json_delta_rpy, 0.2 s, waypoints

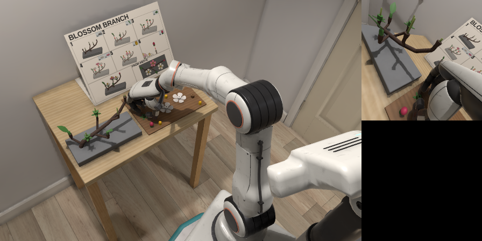R 600 -165 19, -1 0 -100, 98 18 -1, 9, tips 24 44 155, 25 87 157, 9 61 106, -14 57 94, -31 55 84. Base. Camera 44 412 997, 34 -52 -79, -80 -59 4

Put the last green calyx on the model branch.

{"arm": {"position": {"x": 1.0, "y": -0.2, "z": -6.2}, "rotation": {"roll": 0.0, "pitch": -0.1, "yaw": 0.0}, "grip": 0.03, "thumb": {"thumb_x": 0.0, "thumb_y": 1.6, "thumb_z": 0.0}, "index": {"index_x": 1.0, "index_y": -6.2, "index_z": -0.1}, "middle": {"middle_x": -0.1, "middle_y": 0.1, "middle_z": 0.2}, "ring": {"ring_x": -0.8, "ring_y": 0.1, "ring_z": 0.0}, "little": {"little_x": 0.5, "little_y": -0.2, "little_z": -0.1}}, "base": {"forward": -0.1, "left": -0.1, "turn_left": 0.0}}
